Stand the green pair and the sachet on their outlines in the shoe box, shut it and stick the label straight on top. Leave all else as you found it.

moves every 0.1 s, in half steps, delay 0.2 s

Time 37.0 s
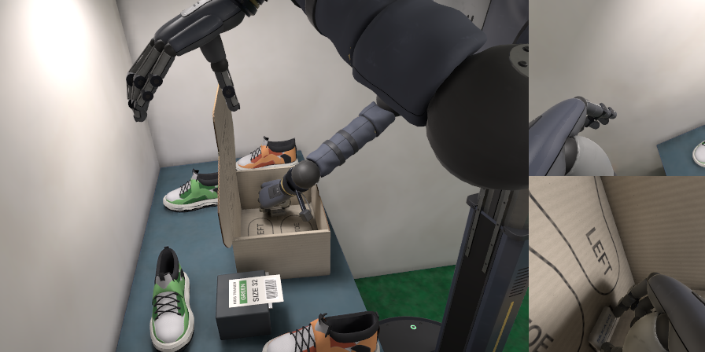C531 R496675483507580559401511496021t513520624i515569625m506545565r490543557l478541552e580597490 L474544366487599497596514526096t515512623i521394624m504394625r487393622l472396602e540529308

Rt501494500i500507501l500500499
Rt501494500i500508501m500500499
Rt501492500i500513501m500499504r500499502l500498504
Rt502493500i501515500m500499507r500498506l501499503
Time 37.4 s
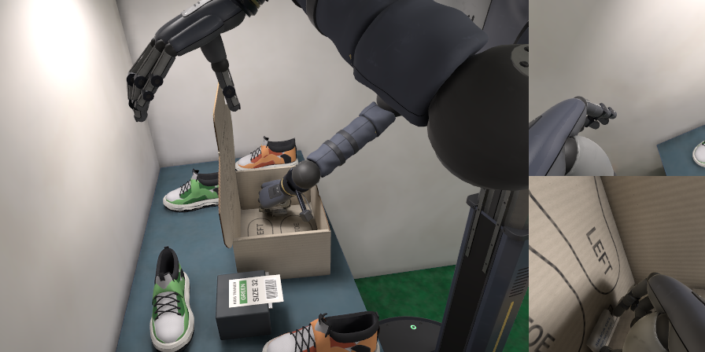C531 R496675483507580559401511496028t513515624i515571625m506545563r490543556l478542551e580597490 L474544366487599497596514526096t515512623i521394624m504394625r487393622l472396602e540529308

Rt502496500i501515500m500499508r500500505l501498506
Rt501500500i502512500m500500506r500499503l501500503
Rm500500504r500500502l500500503
Rt501502501r500500502l500500502
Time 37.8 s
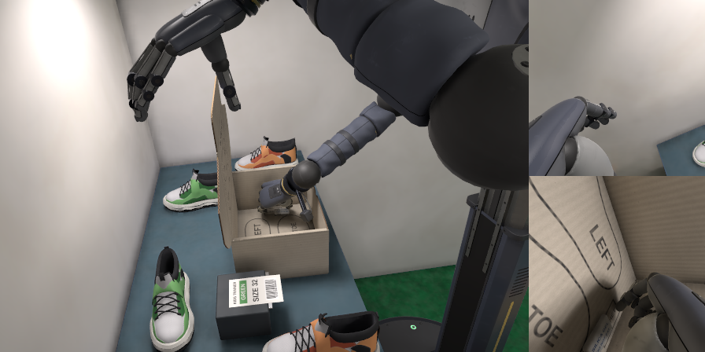C531 R496675483507580559401511496040t515508624i514582625m506543571r490541561l478540556e580597490 L474544366487599497596514526096t515512623i521394624m504394625r487393622l472396602e540529308

Ri503506501r500500502
Rr500500502
Rt500501500i503504501r500500502l501500501
Ri503503501r500500502
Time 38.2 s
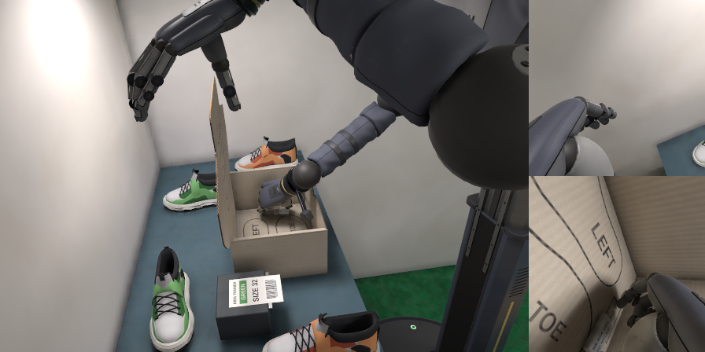C531 R496675483506580559401511496039t515510625i514585625m506543574r490541565l478540559e580597490 L474544366487599497596514526096t515512623i521394624m504394625r487393622l472396602e540529308

Rm500500501r500499501
Rt500500499i503503500r500499501
Ri503502500
hold
R502506501
R503502500i503501500
R503498500t500501500
R504492498501506498500i503500500
